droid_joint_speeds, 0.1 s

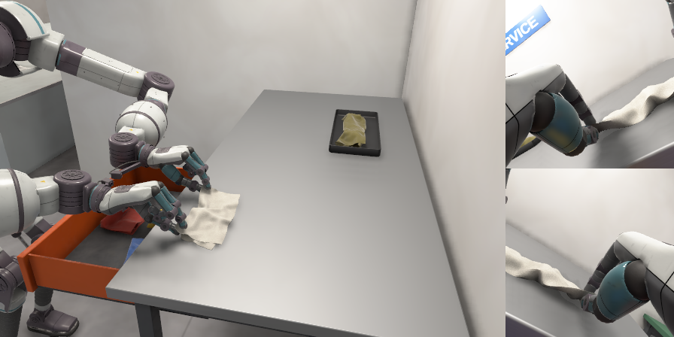R joints 82 59 -77 113 -22 -50 97, 823 -248 893, 70 3 -71, 71 2 71, 0, tips 21 49 152, 25 69 154, 9 56 79. L joints 92 26 -89 106 -20 -81 93, 817 -53 894, 71 1 -70, -70 -1 -71, 0, tips 22 -48 151, 25 -68 153, 9 -56 78. Torso joints 415. Base. Camera 1188 -982 1435, -22 87 -44, 97 24 0

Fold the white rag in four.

[-0.03, -0.02, 0.00, 0.02, -0.05, -0.08, 0.02, 1.00, 0.000, 0.000, 0.000, 0.000, 0.000, 0.000, 0.000, 0.000, 0.000, -0.02, 0.01, -0.01, 0.01, -0.07, 0.00, 0.03, 1.00, 0.000, 0.000, 0.000, 0.000, 0.000, 0.000, 0.000, 0.000, 0.000, 0.000, 0.000, 0.000, 0.00]
